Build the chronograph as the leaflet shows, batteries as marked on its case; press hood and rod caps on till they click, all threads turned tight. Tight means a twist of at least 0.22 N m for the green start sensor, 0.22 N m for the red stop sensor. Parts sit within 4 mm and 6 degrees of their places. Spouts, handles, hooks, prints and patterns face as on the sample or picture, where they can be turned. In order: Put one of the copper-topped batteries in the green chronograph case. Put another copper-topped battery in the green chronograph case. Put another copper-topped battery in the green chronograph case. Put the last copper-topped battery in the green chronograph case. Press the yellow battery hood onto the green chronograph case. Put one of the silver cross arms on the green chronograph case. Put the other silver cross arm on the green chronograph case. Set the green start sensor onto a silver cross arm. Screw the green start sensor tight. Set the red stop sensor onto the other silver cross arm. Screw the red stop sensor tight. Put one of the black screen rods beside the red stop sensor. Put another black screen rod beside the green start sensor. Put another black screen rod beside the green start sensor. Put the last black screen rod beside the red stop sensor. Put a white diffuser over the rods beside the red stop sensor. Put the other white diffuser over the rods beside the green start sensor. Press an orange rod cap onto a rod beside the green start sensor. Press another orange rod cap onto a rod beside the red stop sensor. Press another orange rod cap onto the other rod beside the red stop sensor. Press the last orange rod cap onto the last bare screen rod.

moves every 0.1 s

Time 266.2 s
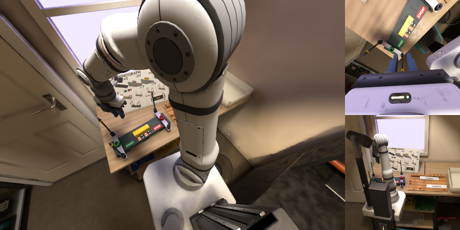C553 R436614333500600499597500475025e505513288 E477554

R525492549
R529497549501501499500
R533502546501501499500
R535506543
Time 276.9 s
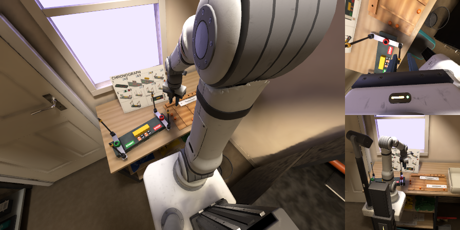C553 R505624362499600499586500450028e519511286 E477554

R539528527500508499500
R539529528501508499500
R539529528501509499500
R539529528501508499500
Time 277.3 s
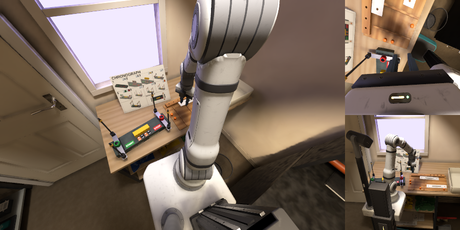C553 R522636374500600499579500439028e520514304 E477554

R539529528500508500500
R539529528500509500500
R540529528501509499500
R540529528501508499500
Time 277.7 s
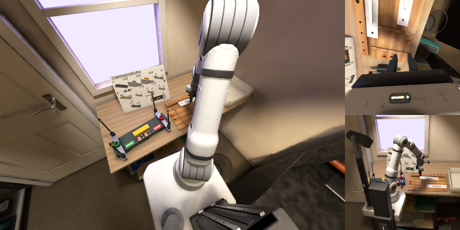C553 R539649386500600499571500430028e527521321 E477554

R539529528501508499500
R539529528500509499500
R539528528500509499500
R539528528501508499500
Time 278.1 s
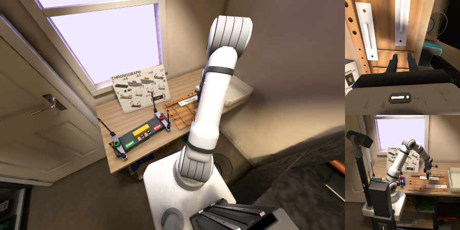C553 R556661398500600499561499421028e537532337 E477554

R539529528501508499500
R538529527501508500500
R536527526501508500500
R528524520501507499500
